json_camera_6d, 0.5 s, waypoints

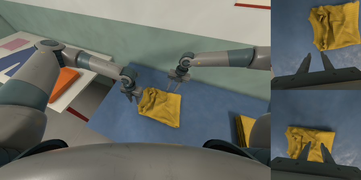R 278 -4 703, -4 63 77, 92 33 -22, 42. L -5 84 645, 13 60 79, 91 24 -33, 43. Base. Head 0 56. Camera 715, 0 -56 -83
{"right": {"position": [0.278, -0.004, 0.703], "rotation": [0.390, -0.701, 0.598, 0.920, 0.327, -0.216], "gripper": 0.042}, "left": {"position": [-0.005, 0.084, 0.645], "rotation": [0.387, -0.766, 0.513, 0.912, 0.237, -0.334], "gripper": 0.043}, "base": [0.000, 0.000, 0.000], "head": [0.001, 0.978]}

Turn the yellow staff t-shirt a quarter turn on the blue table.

{"right": {"position": [0.289, -0.024, 0.704], "rotation": [0.387, -0.681, 0.622, 0.920, 0.326, -0.216], "gripper": 0.042}, "left": {"position": [-0.033, 0.067, 0.654], "rotation": [0.387, -0.765, 0.515, 0.908, 0.221, -0.355], "gripper": 0.043}, "base": [0.000, 0.000, 0.000], "head": [0.003, 0.978]}
